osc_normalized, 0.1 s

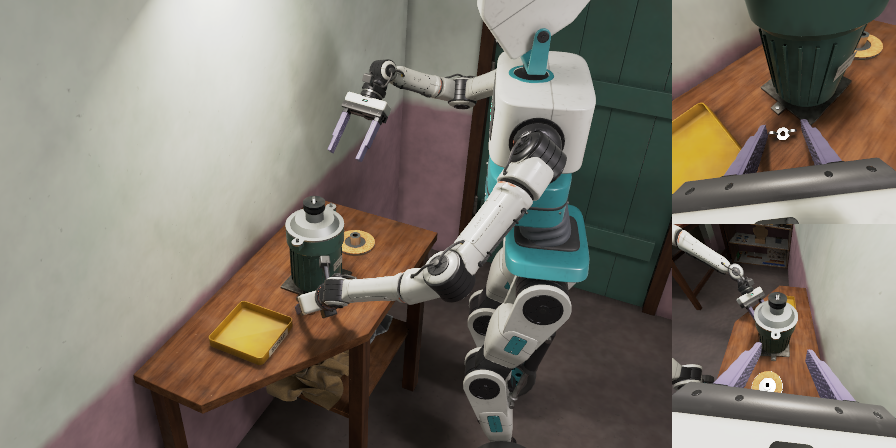R 524 -100 308, 28 69 -67, 92 -38 0, 82. L 554 228 21, 39 -56 -73, -82 -57 0, 62. Base. Camera 204 1543 1252, 17 -80 -58, -98 -20 -1

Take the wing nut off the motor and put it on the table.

[0.000, 0.000, 0.000, 0.000, 0.000, 0.000, -0.28, 0.000, 0.000, 0.000, 0.000, 0.000, 0.000, 0.31, 0.000, 0.000, 0.000]
